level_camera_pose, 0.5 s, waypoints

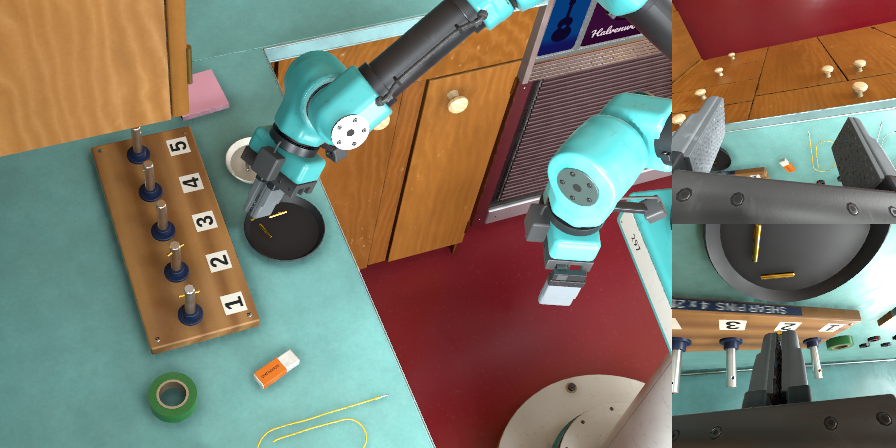R 0 1226 862, -38 82 -43, 74 -1 -67, 3. L 359 1095 711, 0 100 0, -3 0 -100, 94. Camera 1301, 7 82 56, 100 -8 0
R500806465462582457574499433003 L590774428500600500497500400094

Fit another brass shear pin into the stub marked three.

R486801464447581477540500408000
